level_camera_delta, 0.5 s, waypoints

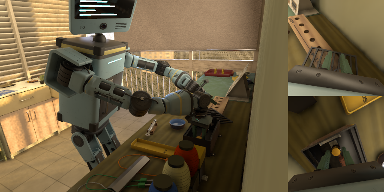R 256 536 873, -1 100 0, -73 -1 68, 38. L 439 473 1188, 76 63 16, 20 0 -98, 26. Base. Camera 609, -2 32 95, 100 6 0

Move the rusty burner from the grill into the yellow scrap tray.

R500500500500446500462 L500500500 B500500500
